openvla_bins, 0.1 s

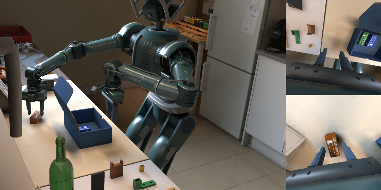R -543 89 1785, -6 92 39, 99 9 -6, 54. L -129 87 1450, -7 92 38, -47 -36 80, 40. Base. Camera 1602, 6 -92 -38

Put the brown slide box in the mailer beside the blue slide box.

128 133 130 128 128 128 125 128 128 128 128 128 128 93 128 128 128
